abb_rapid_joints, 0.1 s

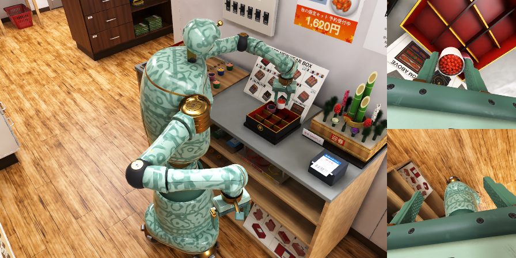R joints 105 134 -93 128 -130 114 -154, 165 -548 158, 1 0 -100, -94 -34 -1, 110. L joints 98 28 -94 86 122 -104 -18, 539 135 130, -1 1 -100, -95 32 2, 47. Torso joints 293. Base. Camera 26 -1187 1112, 3 76 -65, 100 -7 -4
T_ROB_R: MoveAbsJ [105.3,134.5,-93.0,127.7,-130.1,114.0,-154.2], vmax, fine, tool0;
T_ROB_R: g_MoveTo 110.0;
T_ROB_L: MoveAbsJ [97.5,28.0,-93.8,86.2,122.1,-104.1,-18.0], vmax, fine, tool0;
T_ROB_L: g_MoveTo 46.5;
Set_torso [293.3];
Set_base [0.0,0.0,0.0];

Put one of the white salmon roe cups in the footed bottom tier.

T_ROB_R: MoveAbsJ [105.3,134.5,-93.0,127.7,-130.1,114.1,-154.2], vmax, fine, tool0;
T_ROB_L: MoveAbsJ [97.1,26.6,-93.4,84.1,121.4,-103.7,-18.9], vmax, fine, tool0;
T_ROB_L: g_MoveTo 41.6;
Set_base [0.1,-0.2,0.0];
